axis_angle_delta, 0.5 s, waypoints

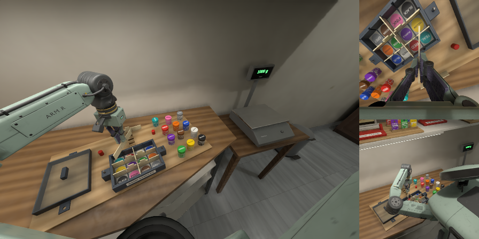R 658 36 957, 0 0 -100, 56 83 0, 2. Base. Camera 233 -37 1354, 69 -34 -64, -44 -90 0

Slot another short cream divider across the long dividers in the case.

position: -6.9 1.8 -1.0; rotation: 0.00 0.00 1.00 34.1; gripper: 0.0
